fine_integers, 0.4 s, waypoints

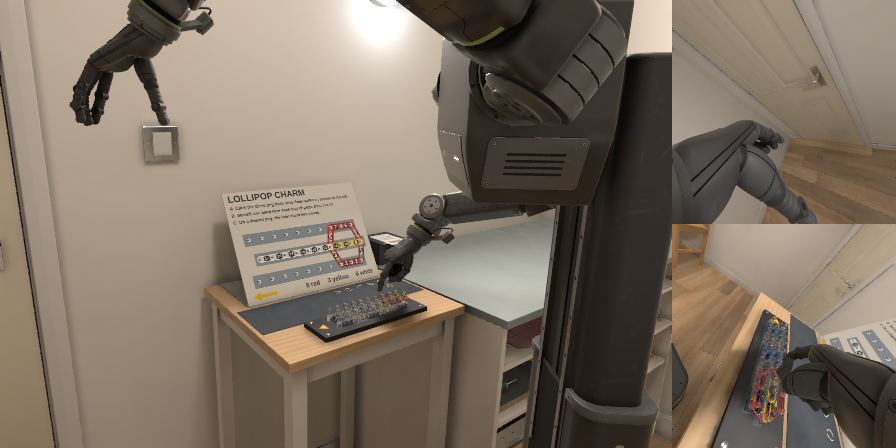R 165 -379 68, 0 0 -100, 94 34 0, 0, tips 28 66 79, 24 92 102, 5 33 54, -8 31 50, -19 31 47. L 569 71 461, 0 0 -100, -100 0 0, 81, tips 13 10 103, 18 -89 104, 3 -89 105, -11 -90 102, -24 -88 86. Base. Camera 238 682 466, 7 -97 -23, -100 -8 1
16480,-37884,6799,-18063,-25644,20,0,2809,6621,7882,2421,9215,10212,468,3347,5435,-810,3105,5007,-1853,3096,4695,56866,7092,46050,22213,-22209,-38,8060,1263,1031,10331,1774,-8900,10427,334,-8950,10525,-1054,-9011,10209,-2364,-8787,8574,0,0,0

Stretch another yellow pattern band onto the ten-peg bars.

14231,-41441,6620,-13204,-27789,1842,0,2779,6627,7870,2416,9228,10237,472,3351,5385,-811,3115,4960,-1840,3090,4667,56862,7074,46052,22216,-22213,-55,8060,1263,1031,10331,1774,-8900,10427,334,-8950,10525,-1054,-9011,10209,-2364,-8787,8574,13,3,6
